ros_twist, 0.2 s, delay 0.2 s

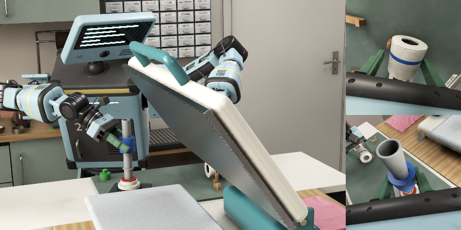R 607 169 163, 21 80 -56, 97 -25 0, 46. L 459 452 34, -3 6 -100, -95 -32 1, 81. Camera 2248 371 622, -98 -4 -22, -3 100 -3

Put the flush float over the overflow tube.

right_twist: {linear: {x: -0.001, y: 0.000, z: -0.084}, angular: {x: 0.00, y: 0.00, z: 0.00}}
right_gripper: {position: 0.036}
left_twist: {linear: {x: 0.000, y: 0.000, z: 0.000}, angular: {x: 0.00, y: 0.00, z: 0.00}}
left_gripper: {position: 0.081}
